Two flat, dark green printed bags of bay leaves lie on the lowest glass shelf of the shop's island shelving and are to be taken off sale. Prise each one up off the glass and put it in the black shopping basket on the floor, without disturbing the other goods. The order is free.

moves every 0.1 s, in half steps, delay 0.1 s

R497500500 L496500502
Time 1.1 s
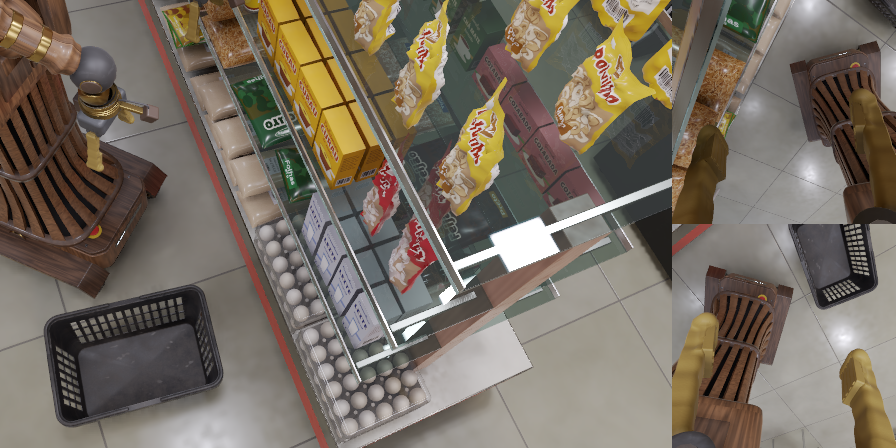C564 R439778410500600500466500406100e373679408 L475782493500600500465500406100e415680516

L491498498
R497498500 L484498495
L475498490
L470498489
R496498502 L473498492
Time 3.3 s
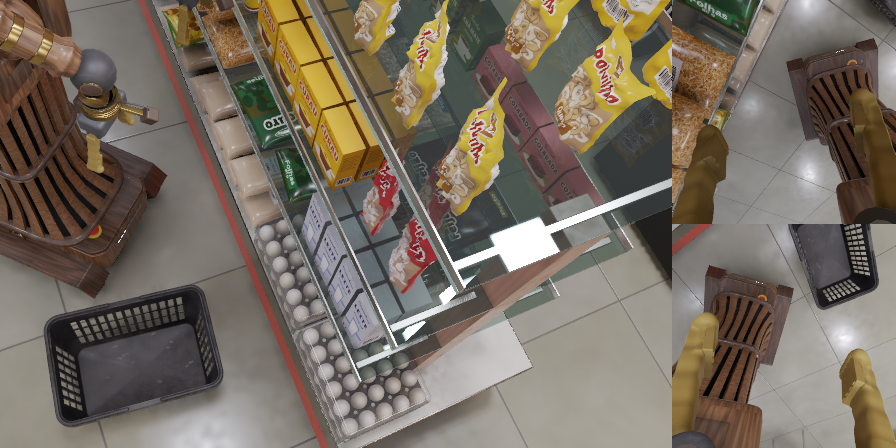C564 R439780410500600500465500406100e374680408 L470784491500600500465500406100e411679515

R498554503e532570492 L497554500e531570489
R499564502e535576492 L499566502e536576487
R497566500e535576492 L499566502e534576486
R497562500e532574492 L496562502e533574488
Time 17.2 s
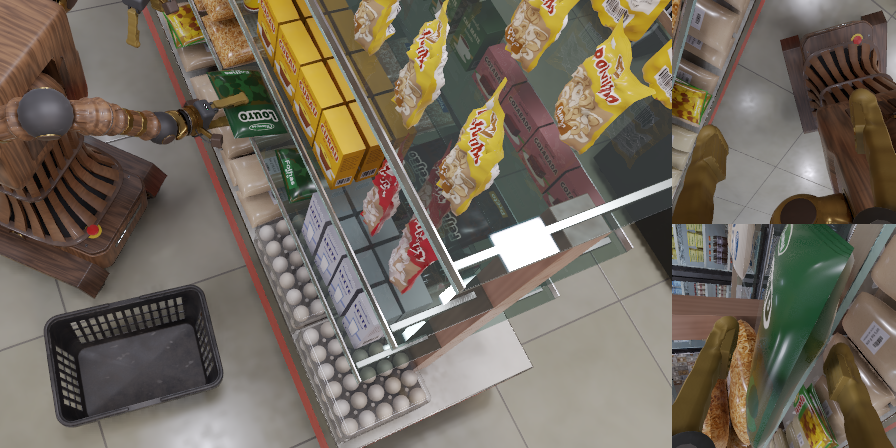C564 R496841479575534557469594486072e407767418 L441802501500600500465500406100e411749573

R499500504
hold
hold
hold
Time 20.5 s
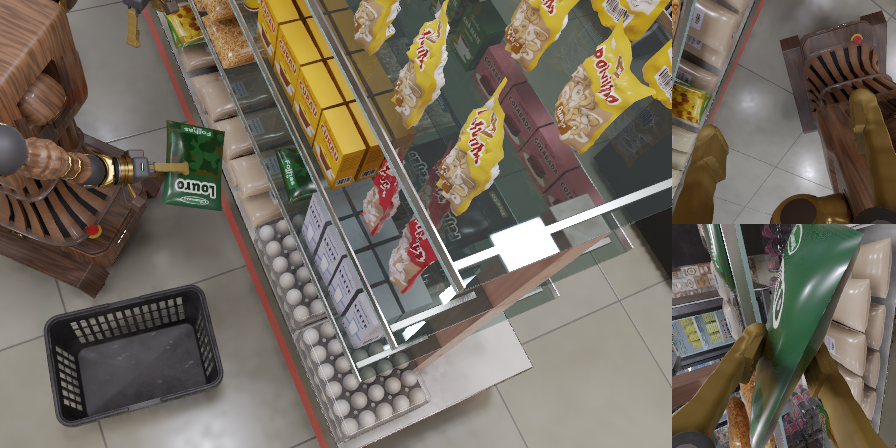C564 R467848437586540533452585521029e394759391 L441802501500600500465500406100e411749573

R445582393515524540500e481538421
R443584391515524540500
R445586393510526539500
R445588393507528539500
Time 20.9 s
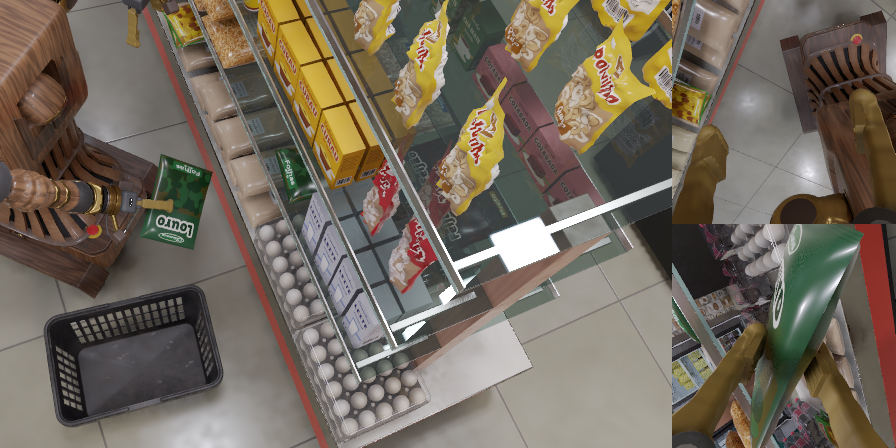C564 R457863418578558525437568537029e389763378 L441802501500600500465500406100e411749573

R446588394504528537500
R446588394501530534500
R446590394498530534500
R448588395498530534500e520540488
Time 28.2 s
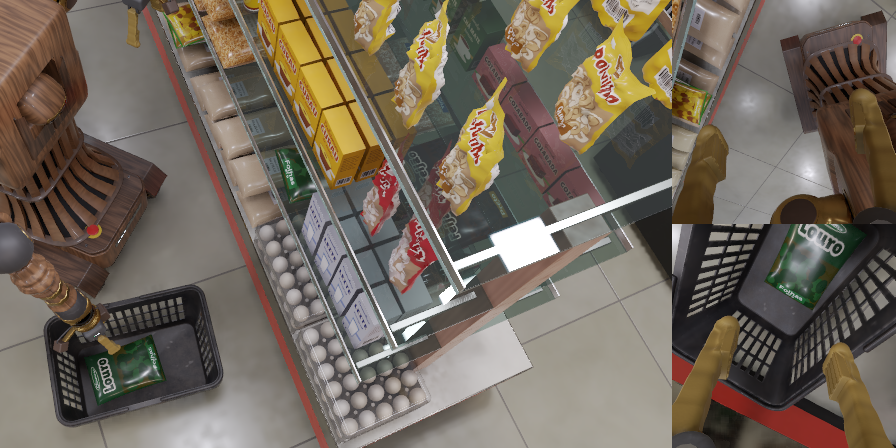C564 R426924355524597493442520579071e394795362 L441802501500600500465500406100e411749573

R529466528498490493500
R548442548497482490500
R563426562497478488500
R572414570497474488500
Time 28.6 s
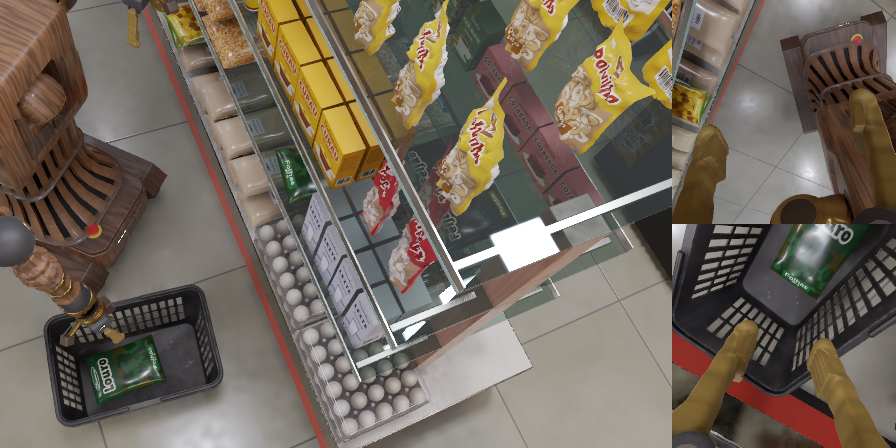C564 R431918360528596494439522576043e396792365 L441802501500600500465500406100e411749573

R579408575498474486500
R580406576498472486500
R582406577498472486500
R582406577497472485500
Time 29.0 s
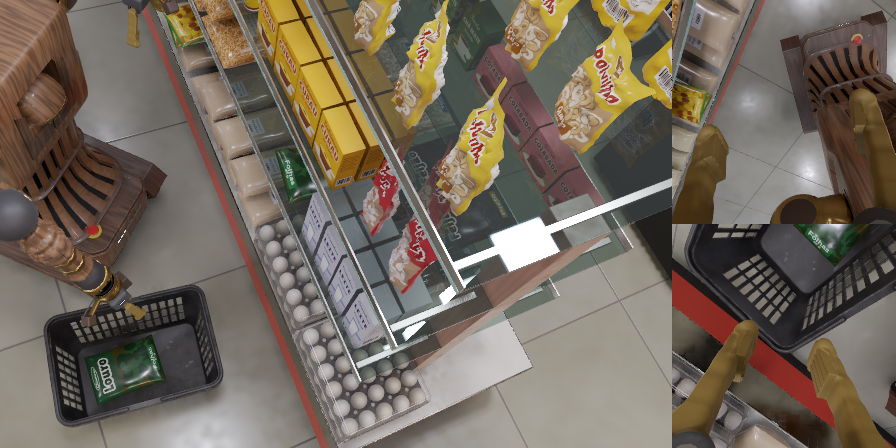C564 R444904371535593497430528566043e398781373 L441802501500600500465500406100e411749573

R580406579497472485500
R580406579497472485500
R579406578498472486500
R580406579498472486500
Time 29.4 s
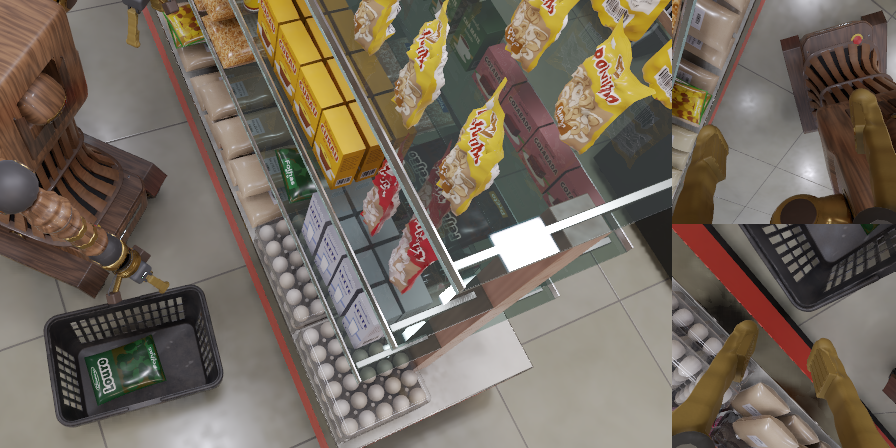C564 R457889384543590502423535554043e398771381 L441802501500600500465500406100e411749573

R579406578498474486500
R580406579498474483500
R580406579498472483500
R580404579496470482500
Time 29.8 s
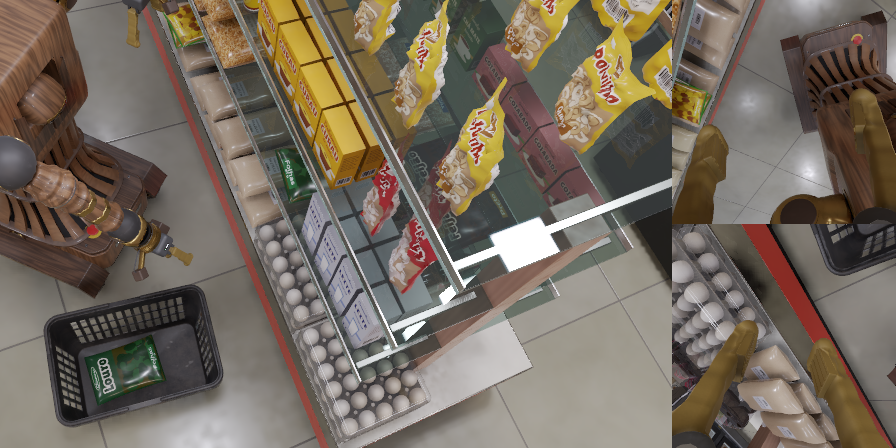C564 R470874396549587507419542542043e397764389 L441802501500600500465500406100e411749573

R579404578494468482500
R579406578490466480500
R582406577490466477500e516512515
R582406577489464476500
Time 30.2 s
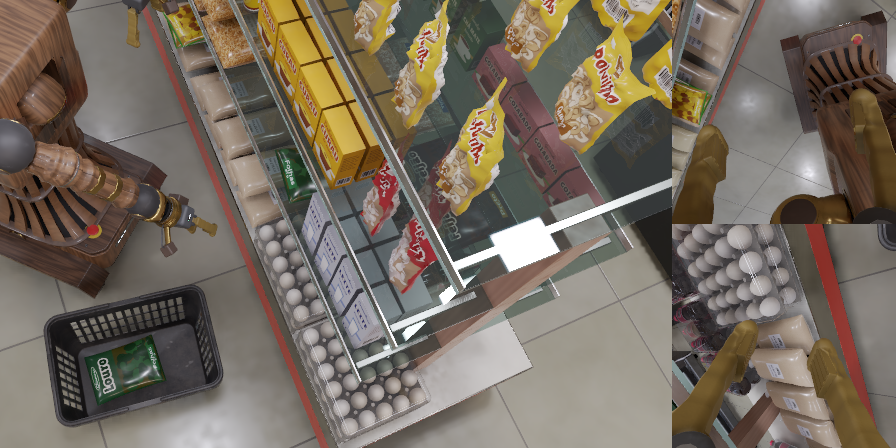C564 R483860408556582513418551525043e397760395 L441802501500600500465500406100e411749573

R580406579489464476500
R580404579487462474500
R579404578487462474500
R577406576487462474500
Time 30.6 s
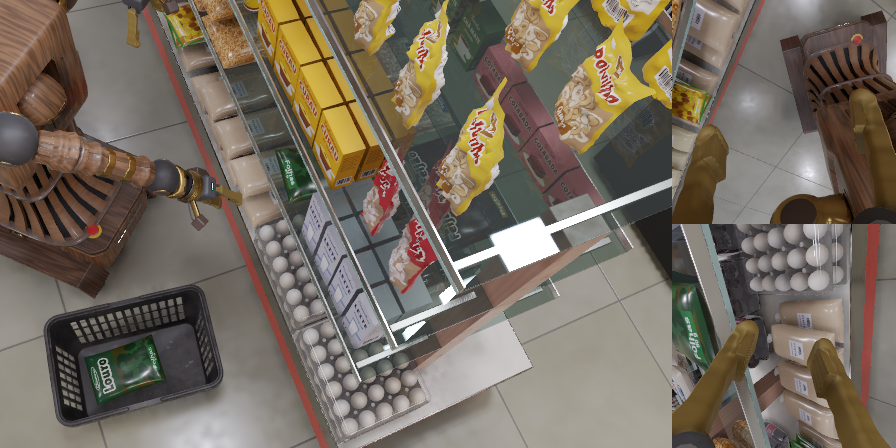C564 R497845421562575520422563505043e398759398 L441802501500600500465500406100e411749573

R576410575487464474500
R565420566490468477500
R552436554492474481500
R531456535
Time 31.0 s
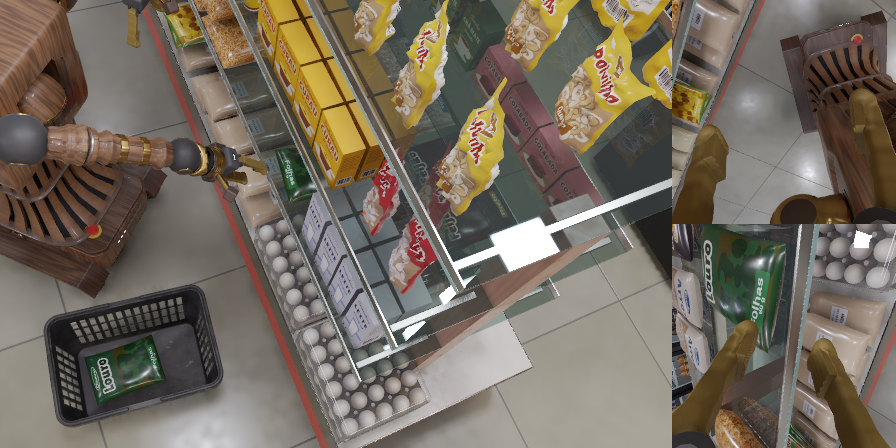C564 R509831432567569528432572486043e401763400 L441802501500600500465500406100e411749573

R514476518498492493500
R502490507
hold
hold
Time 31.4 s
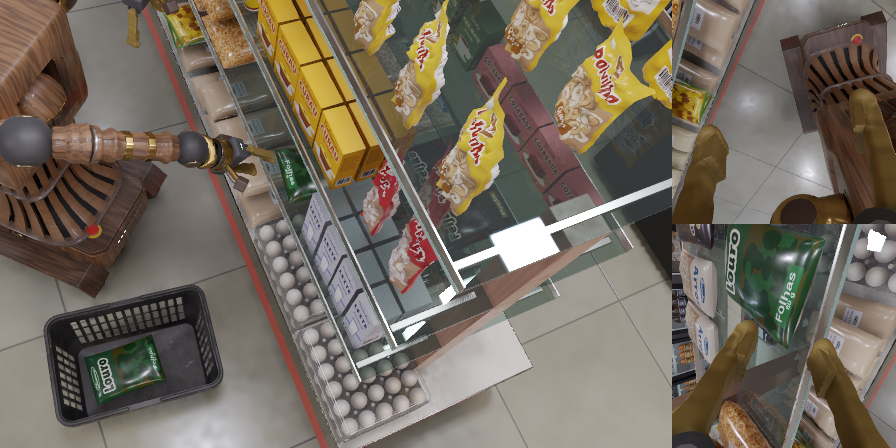C564 R512827435568567530436574481043e403765401 L441802501500600500465500406100e411749573

hold
R515514507498504493500
R533530513496508489500
R548544517494510485500
R552546518494510485500
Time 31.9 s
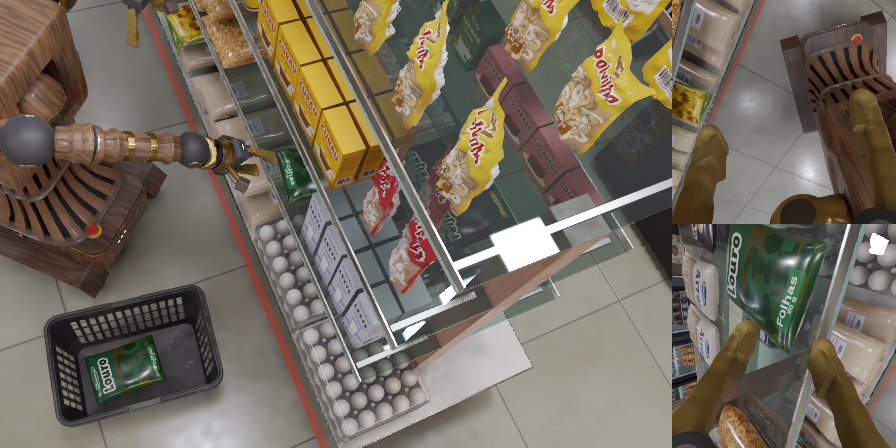C564 R514829436570565529437576482043e404766403 L441802501500600500465500406100e411749573

R548544517496508489500
R543542516
R539540515
R534538514
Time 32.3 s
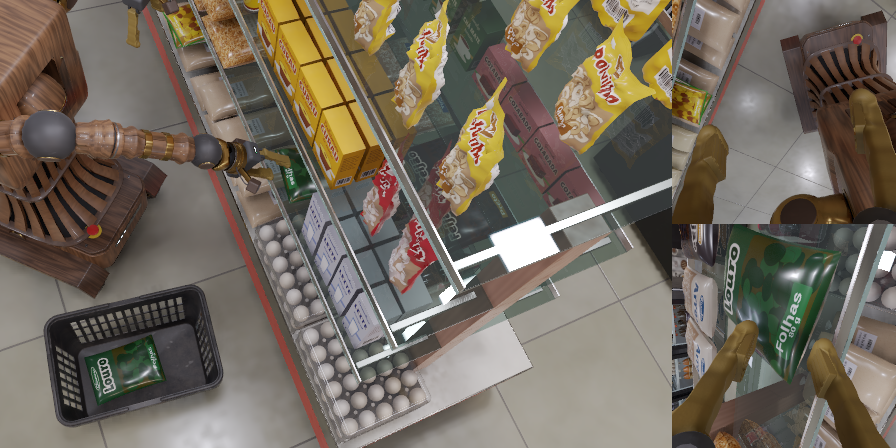C564 R523837438575562524441579483043e410773410 L441802501500600500465500406100e411749573

R534536514
R531534512
R521524512
hold
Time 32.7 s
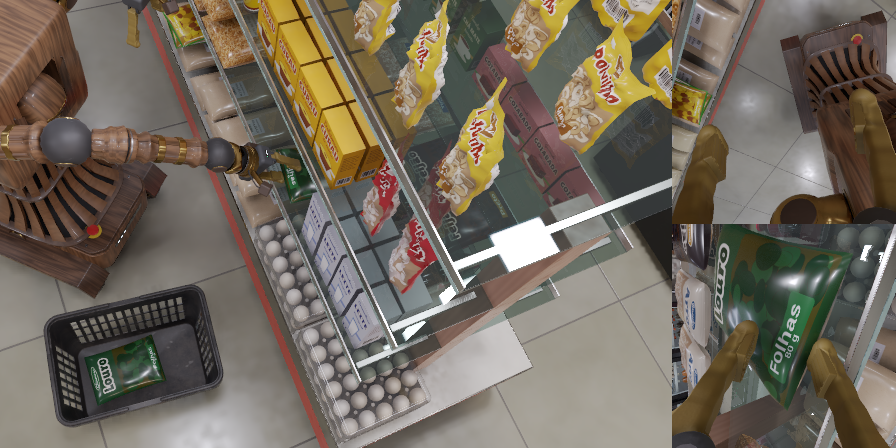C564 R530843440575561524441579483043e415784413 L441802501500600500465500406100e411749573

hold
hold
hold
R493498502500500500478
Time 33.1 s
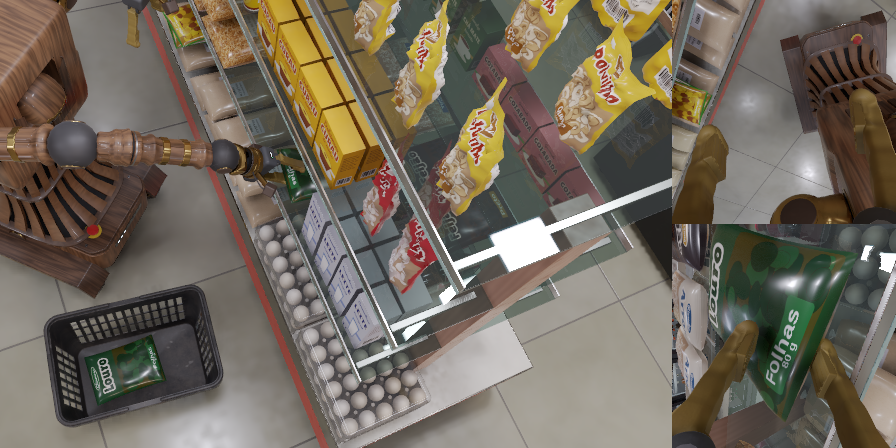C564 R532845441575561523441579483043e417787415 L441802501500600500465500406100e411749573

R493496502499500502500
R494492501499500502500
R490490500498500506500
R474478495496500515500
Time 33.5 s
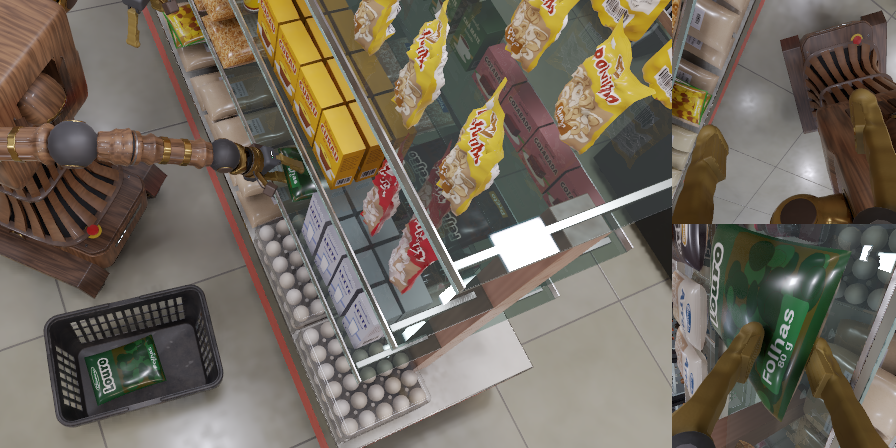C564 R532844441575562523441579482034e417787415 L441802501500600500465500406100e411749573

R452466490493500525500
R424460481491500528500e482456481
R401464473492500527500e469434468
R386472466494500521500
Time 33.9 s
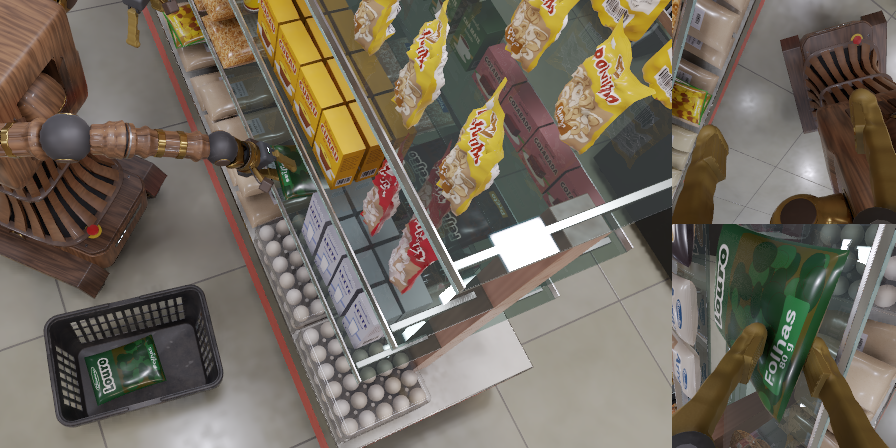C564 R525840439567571521432570480029e414781414 L441802501500600500465500406100e411749573

R385478468495500516500
R413486477
R449492488497500508490
hold
